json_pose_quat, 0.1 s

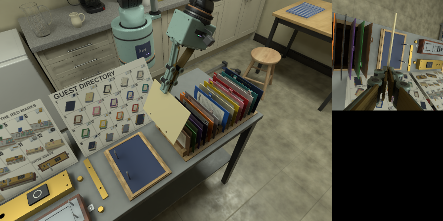R 864 -290 1150, 0 -49 -87, -1 -87 49, 2. Base. Camera 1310 -580 1618, -56 36 -74, 57 82 -4
{"arm": {"position": [0.864, -0.290, 1.150], "rotation": [0.253, 0.968, -0.004, -0.001], "gripper": 0.002}, "base": [0.000, 0.000, 0.000]}

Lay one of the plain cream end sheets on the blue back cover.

{"arm": {"position": [0.864, -0.327, 1.125], "rotation": [0.324, 0.946, -0.002, 0.000], "gripper": 0.000}}
